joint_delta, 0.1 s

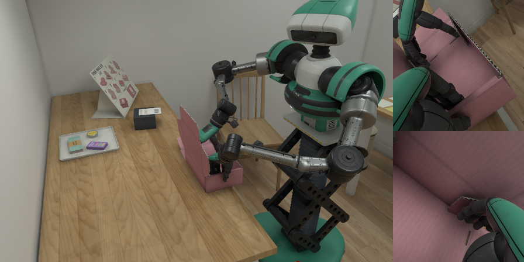R joints 77 42 -90 113 37 -74 78, 487 -76 888, -1 -1 -100, 100 3 -1, 95, tips 16 -10 124, 21 98 125, 4 102 125, -13 98 122, -27 98 105. L joints 56 39 -53 88 92 -77 -58, 491 108 902, 1 0 -100, 6 100 0, 3, tips 16 -36 124, 22 -54 126, 5 -54 125, -12 -54 120, -27 -53 109. Torso joints 281. Base. Camera 907 963 1605, -30 -83 -47, -93 36 -2

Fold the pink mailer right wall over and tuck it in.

R501500500500501500499488t499513502i499494501m500497500r500500500l500501499 L500499499499499500499497t503462480i497525487m500509496r499501499l501502499 B500500500
